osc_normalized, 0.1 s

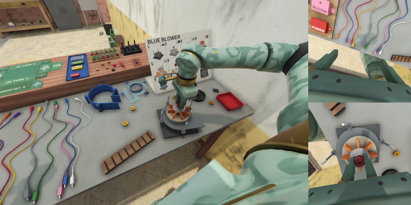R 391 -320 135, 0 0 -100, 97 -23 0, 24. L 448 347 292, 0 0 -100, 0 -100 0, 110. Base. Head -31 47. Camera 145 -41 524, 58 -35 -73, -51 -86 0

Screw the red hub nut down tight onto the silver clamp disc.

[-0.002, 0.001, 0.000, 0.000, 0.000, -0.334, 0.99, 0.000, 0.000, 0.000, 0.000, 0.000, 0.000, -1.00, 0.000, 0.000, 0.000, 0.000, 0.000]
